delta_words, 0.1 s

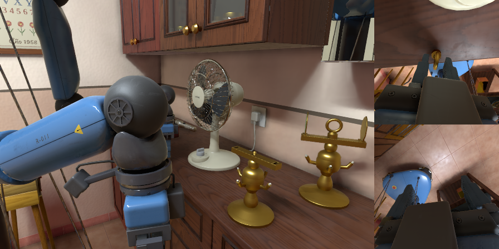R -41 275 275, 8 99 -6, 15 -7 -99, 94. L -80 342 886, 0 100 0, 22 0 -98, 31. Base. Camera 389, 0 25 97, 100 0 0

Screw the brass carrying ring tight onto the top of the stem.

R right 0 L down 10 tipaway 0 B500500500
